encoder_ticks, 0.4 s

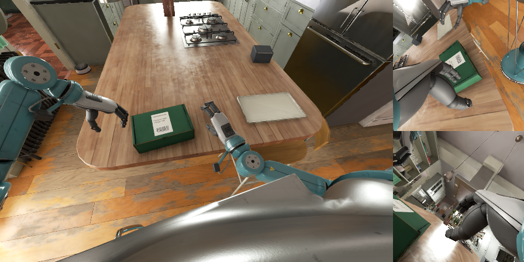R joints -7 42 -38 129 -74 -41 95, 420 -166 1071, 85 15 -50, 49 9 87, 60, tips 15 10 124, 21 84 125, 4 84 125. L joints 55 29 -38 92 71 -98 -36, 475 169 1085, -4 21 -98, -17 96 21, 60, tips 15 -9 125, 21 -84 125, 4 -84 126. Torso joints 431. Base. Head -18 55. Camera 101 -22 1477, 55 -18 -82, -31 -95 0
1966,2521,1618,3511,1206,1584,3127,60,15,10,124,21,84,125,4,84,125,2678,2383,1614,3099,2857,935,1641,60,15,-9,125,21,-84,125,4,-84,126,431,0,0,2048,1842,2673

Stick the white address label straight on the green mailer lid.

done
